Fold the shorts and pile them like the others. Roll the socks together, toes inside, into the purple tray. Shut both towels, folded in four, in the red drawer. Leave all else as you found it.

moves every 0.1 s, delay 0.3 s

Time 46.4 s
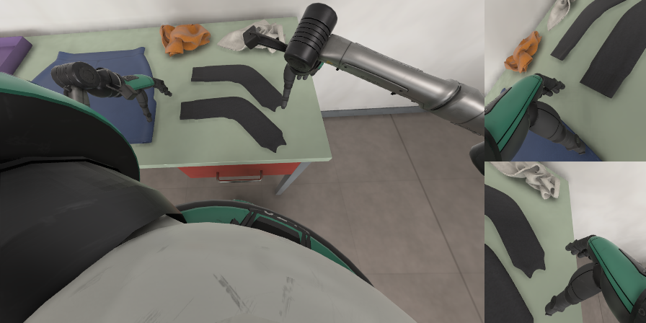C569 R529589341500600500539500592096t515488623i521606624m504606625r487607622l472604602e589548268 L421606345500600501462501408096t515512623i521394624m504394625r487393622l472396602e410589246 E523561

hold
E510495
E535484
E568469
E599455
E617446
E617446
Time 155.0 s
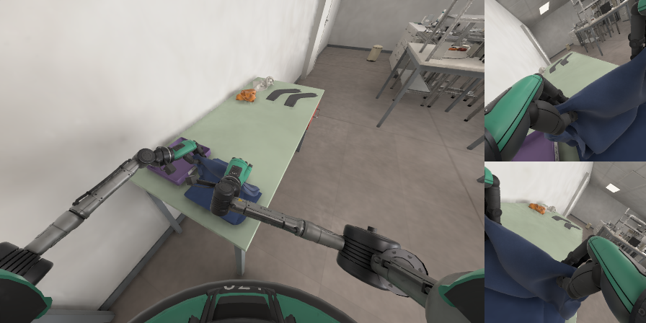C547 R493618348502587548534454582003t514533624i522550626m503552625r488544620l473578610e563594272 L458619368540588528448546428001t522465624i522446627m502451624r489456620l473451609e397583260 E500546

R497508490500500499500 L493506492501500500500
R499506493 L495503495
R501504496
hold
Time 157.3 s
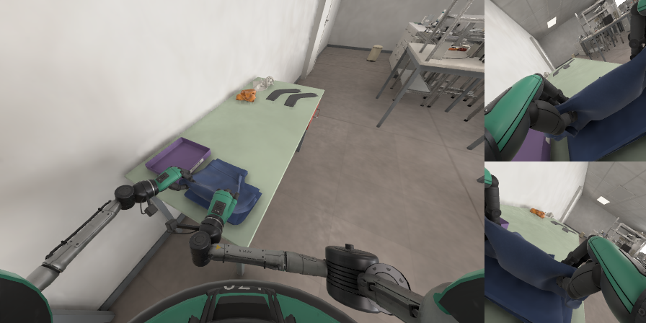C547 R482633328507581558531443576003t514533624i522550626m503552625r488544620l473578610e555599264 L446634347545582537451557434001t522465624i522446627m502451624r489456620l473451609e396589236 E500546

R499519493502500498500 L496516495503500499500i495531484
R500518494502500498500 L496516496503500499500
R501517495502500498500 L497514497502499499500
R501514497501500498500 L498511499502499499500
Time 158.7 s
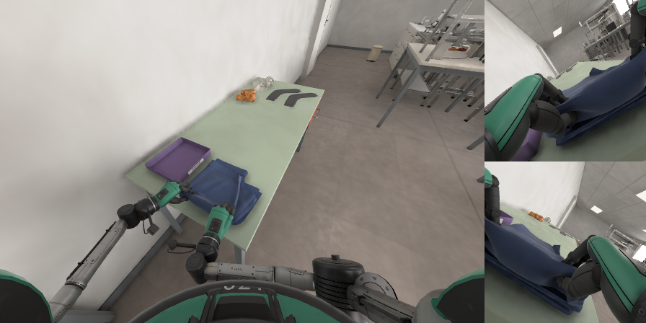C547 R479646324511576564528436571003t514533624i522550626m503552625r488544620l473578610e547601259 L444647343548576543454564438001t522465624i522446627m502451624r489456620l473451609e408598231 E500546

Rt500477501i499524498m501518500r499519500 L500499501t494524501i499479498m502481500r501482500l502488499
Rt500488500i500511498m500511500r501508499 Li500489498m501488499r501491499l501492498
Rt500497500i500502500m500505500r501505499 L501500500t500503500i500497499
Rt500501500m500501500 Lt501498500m500498500
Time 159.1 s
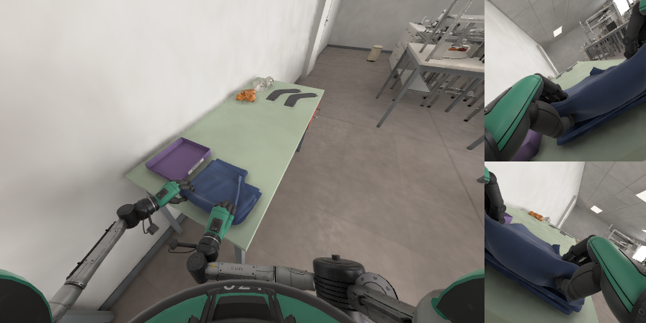C547 R480646324512576564528436571027t515526624i521568626m504568625r487568623l472580610e548601259 L443647344548576544454564438026t516473624i521432627m503434626r487430623l471427611e408598231 E500546

Rt500502500 Ll500499500
hold
hold
R500500501
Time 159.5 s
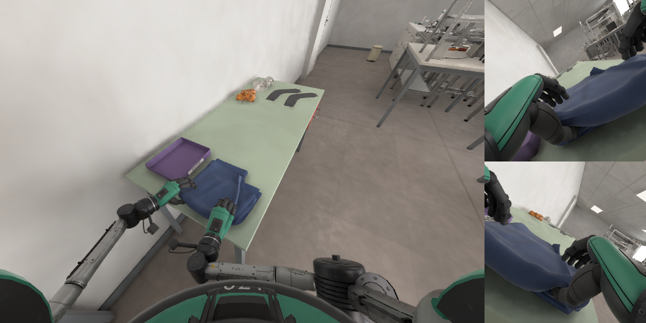C547 R480647324512576564528436571049t515514624i521579625m504578625r487578622l473580610e548601259 L443647344548576543454564438050t514487624i521422625m504422625r488422622l472420609e408598232 E500546

L501500501
R501499502 L501500502
L501499502e497499502
R501500501 L501499501e497499502
R501500501 L501500501e499499501
R501500502 L501500502
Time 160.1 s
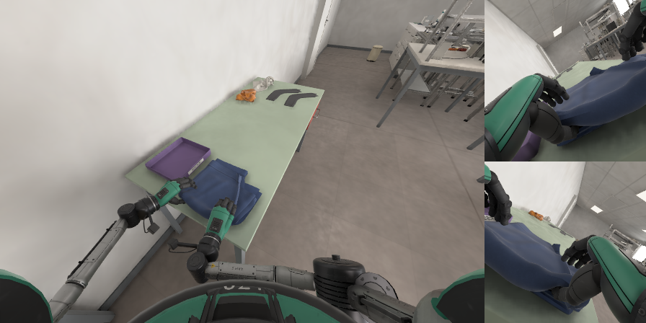C547 R480647324512576564528436572047t515516624i521578626m504578625r487579622l473580610e548601260 L444647344548576543454564438047t515485624i521422625m504422625r488421622l472419609e408598232 E500546

R501500502
R501500501 L501500501
R501499501 L501499501
R501499501 L501499502
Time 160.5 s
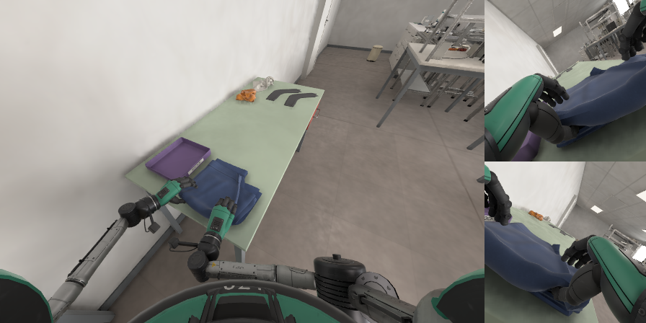C547 R480647324512576564528436572047t515516624i521578626m504578625r487579622l473580610e548601260 L444647345548576543454564438047t515485624i521422625m504422625r488421622l472419609e408598233 E500546

R501500501
Lt500499500
R500500501
hold
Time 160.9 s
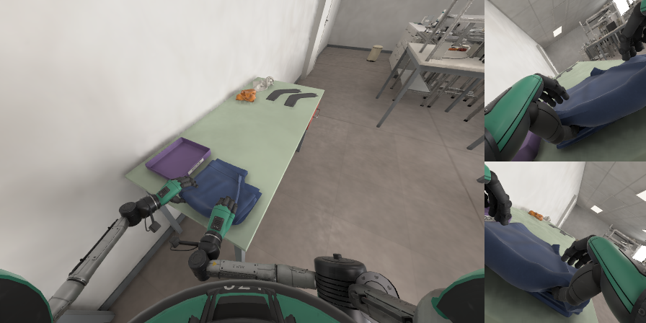C547 R481647325512576564528436572047t515516624i521578626m504578625r487579622l473580610e549601260 L445647345548576543454564438047t515485624i521422625m504422625r488421622l472419609e408598233 E500546

hold
Rt500501501
hold
R499500497 L499500497t500499500
R496499493t500501500 L496500493
R493498487e495501498 L493498487
R491497482e494501497 L490497483
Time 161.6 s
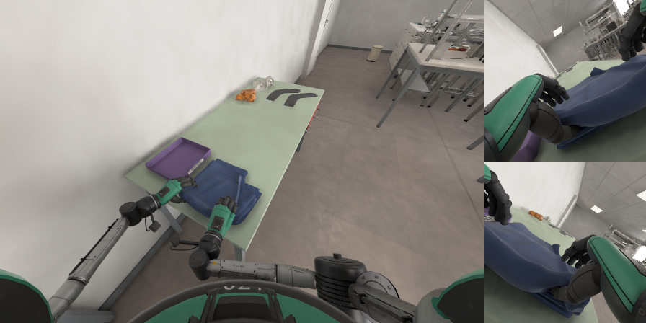C547 R481647325512576564528436572047t515516625i521578626m504578625r487579622l473580610e549601260 L445647345548576543454564438047t515484624i521422625m504422625r488421622l472419609e408598233 E500546

R490496481499500500500t500500499 L489496481
R489493481498500501500 L490493481499500501500
R490489482497500502500 L490489482497500502500
R491484483496500502500 L490484484496500502500
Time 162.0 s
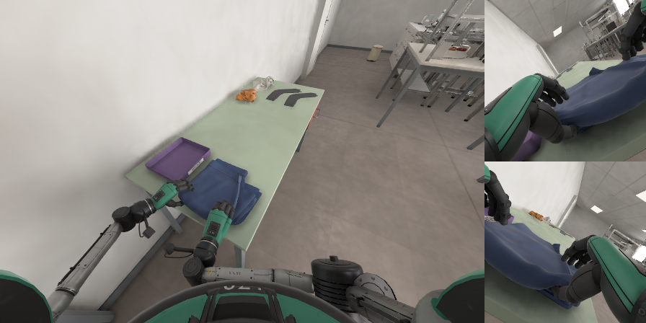C547 R478646319512576564528436572046t515516625i521578626m504578625r487579622l473580610e547601259 L441646340548576543454564438046t515484624i521422625m504422625r488421622l472419609e406597229 E500546

R494480489495500502500 L494480489495500502500
R498478496495500503500 L498479495494501503500
R501478500494500503500 L500478500494501503500e472475504
R501477502494500503500 L500477502494500503500
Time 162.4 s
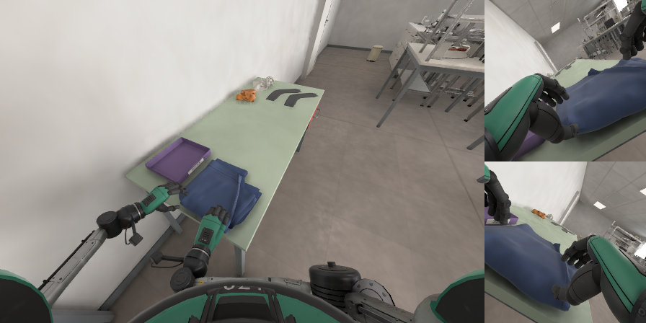C547 R473641312510580560529440575046t515516624i521578626m504578625r487579622l473580610e545602256 L437641332545579540452560436046t515484624i521422625m504422625r488421622l472419609e401592221 E500546

R501476503494500503500 L501476502494500503500
R502475503495500503500e504498507 L501475503494500503500
R502476504495500503500e503498508 L502476503495500503500
R503477504495500503500e502498507 L502477504495500503500
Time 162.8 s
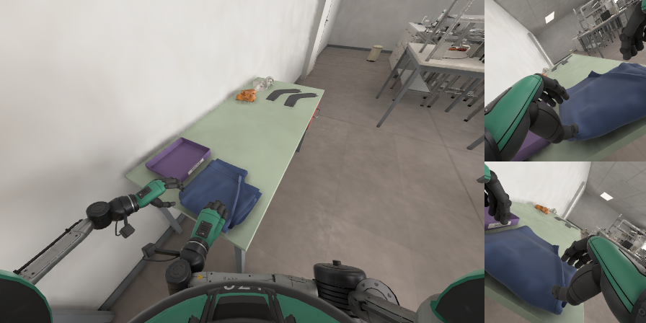C547 R473632312506585553532448580046t515516624i521578626m504578625r487579622l473580610e548602257 L437632332542585533450552431046t515484624i521422625m504422625r488421622l472419609e389582222 E500546

R503481504496501502500 L503481504496500502500
R502485504497500502500 L502485505497500502500
R501491503 L501492502
L500496501
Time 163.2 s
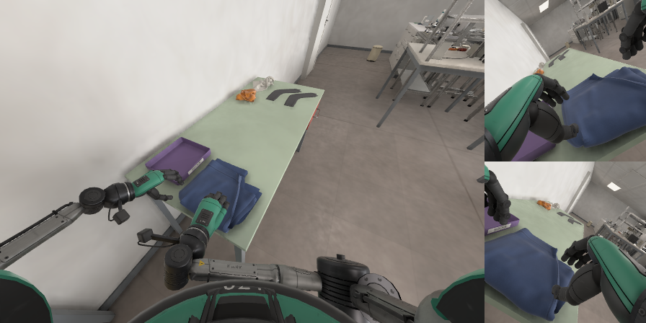C547 R474622313502589546534456583046t515516624i521578626m504578625r487579622l473580610e549601260 L438622333538589526448544427046t515484624i521422625m504422625r488421622l472419609e380570227 E500546

hold
hold
hold
hold
hold
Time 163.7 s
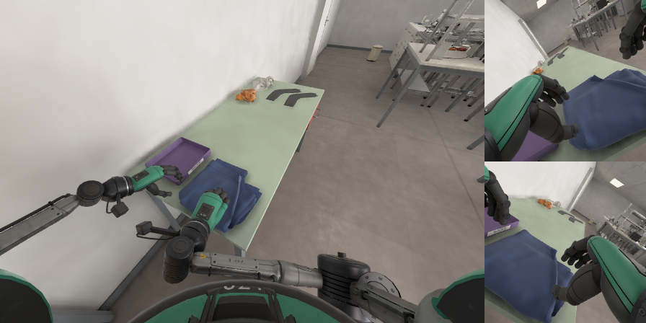C547 R474619314501590544534458584046t515516624i521578626m504578625r487579622l473580610e549601261 L438619334537590524447542426046t515484624i521422625m504422625r488421622l472419609e377564230 E500546

R500501500
hold
R500500500
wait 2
R502501507498500501500 L504500506498501501500
R505502515496499502500 L508502514496501502500
R510505523493498503500 L512504522494502504500
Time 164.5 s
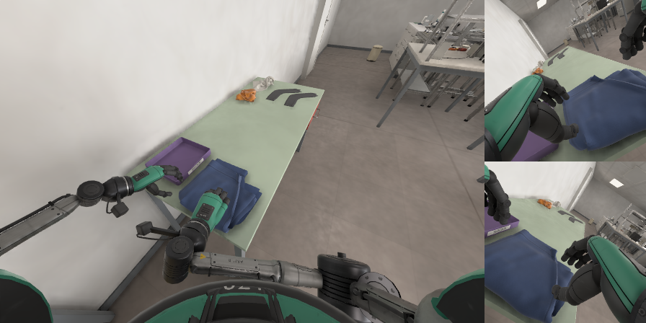C547 R474619314501590544534458584046t515516624i521578626m504578625r487579622l473580610e549601260 L438619334537590525447542426046t515484624i521422625m504422625r488421622l472419609e377564230 E500546

R512507528491498504500 L516508526492502505500
R512510530490497505500 L517510527491503506500
R512512529490497505500e514496508 L516512526490503507500
R511514526490497505500e513495508 L514514524490503507500
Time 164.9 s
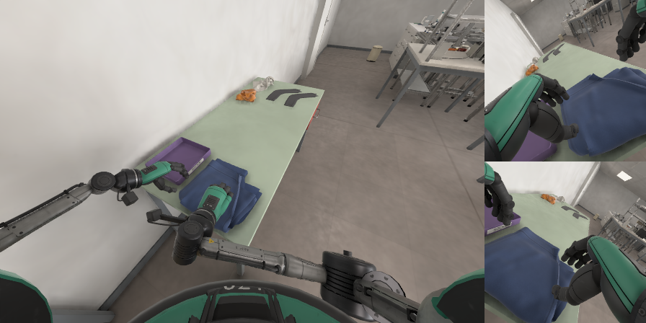C547 R477621320497593538534466587046t515516624i521578626m504578625r487579622l473580610e552600262 L442621340534592518444535425046t515484624i521422625m504422625r488421622l472420609e378566238 E500546

R510516523490497505500 L513516521491503507500
R509518520490497505500 L512517518491503506500
R508519517491497505500 L510518516491502506500
R507520513493498504500 L508520513493502505500
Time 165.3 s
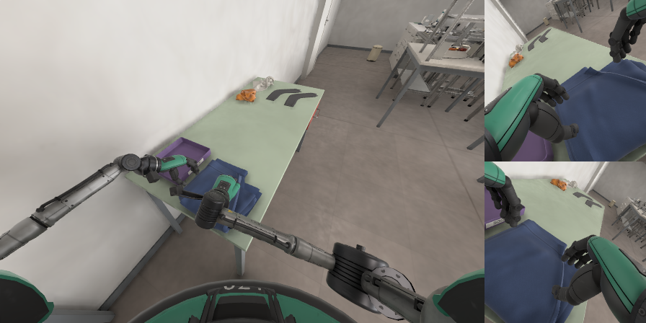C547 R481627331489597523532482593046t515516624i521578626m504578625r487579622l473580610e557599264 L448627350526597502438518424046t515484624i521422625m504422625r488421622l472420609e387575253 E500546

R505522510495499503500 L506522509496501504500
R504523507 L504523506
R503522504 L502522504
R502518502 L501518502
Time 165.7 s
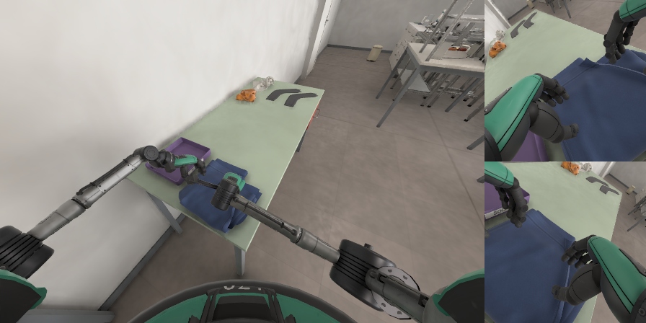C547 R484635338483598510530495595046t515516624i521578626m504578625r487579622l473580610e559598265 L452635356518598490434504425046t515484624i521422625m504422625r488421622l472419609e396579265 E500546

R501513501 L501514501
R500507500
L500502500
hold
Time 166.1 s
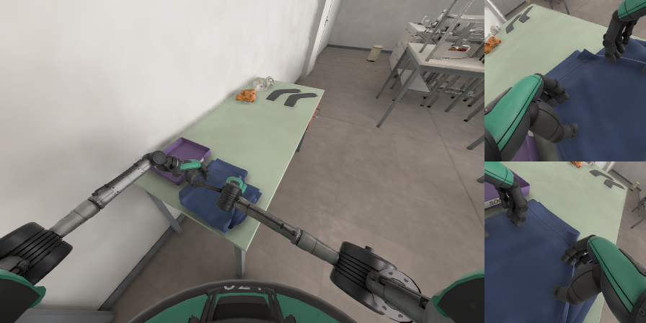C547 R485644339482598509530497595046t515516624i521578626m504578625r487579622l473580610e559599264 L452644358517598489435503424046t515484624i521422625m504422625r488421622l472419609e401582268 E500546

hold
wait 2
R500501501 L500502500
R500503501 L500503500
hold
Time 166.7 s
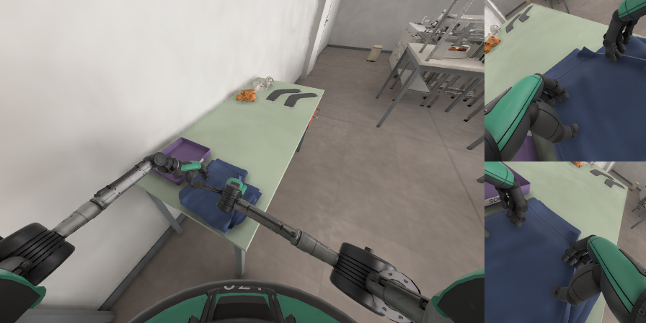C547 R485645339482598509530496595046t515516624i521578626m504578625r487579622l473580610e559599264 L452645358517598489435503424046t515484624i521422625m504422625r488421622l472419609e402582268 E500546

R500501499 L500501500
hold
hold
R500501500 L501501500
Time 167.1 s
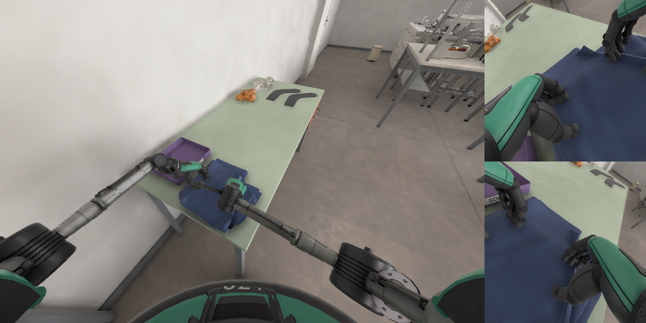C547 R485646340482598509530496595046t515516624i521578626m504578625r487579622l473580610e559599264 L452646358517598489435503424046t515484624i521422625m504422625r488421622l472419609e403582268 E500546

R500503500 L501503500
R500503500
hold
hold
hold
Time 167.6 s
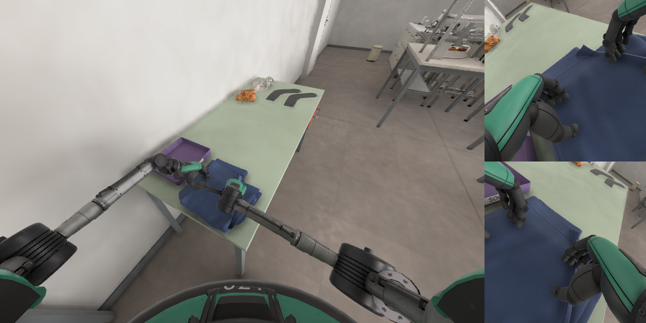C547 R485647339482598509530496595046t515516624i521578626m504578625r487579622l473580610e559599264 L453647358517598489435503424046t515484624i521422625m504422625r488421622l472419609e403583268 E500546

R500502500e502499503 L499502500
R500503500 L500503500
L500503500
Lt500501500
R500500500
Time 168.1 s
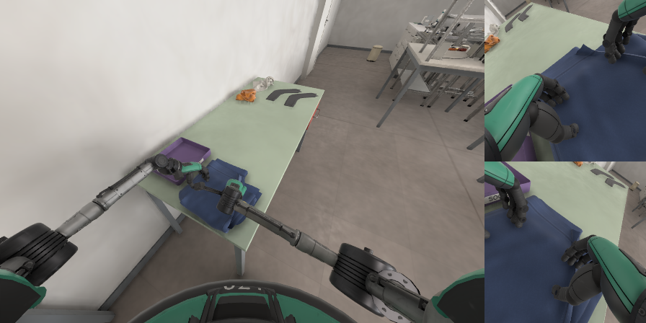C547 R485647339482598509530496595046t515516624i521578626m504578625r487579622l473580610e559599264 L452647358517598489435503424046t515484624i521422625m504422625r488421622l472419609e403583268 E500546

hold
hold
R500502500 L500502500
R500503500 L500503500
hold
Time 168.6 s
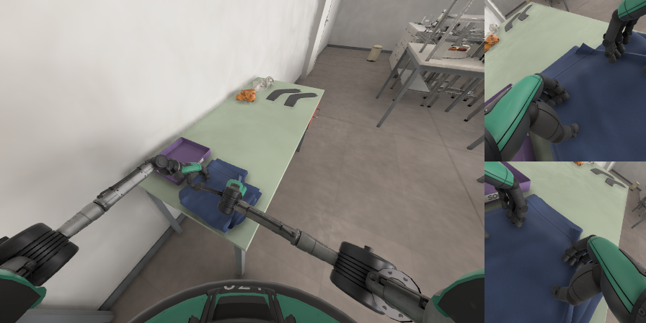C547 R485648340482598509530496595046t515516624i521578626m504578625r487579622l473580610e559599264 L452648358517598489435503424047t515484624i521422625m504422625r488421622l472420609e403583268 E500546

L500501500
R500500500
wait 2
R500502500 L500502500
R500503500 L500504500
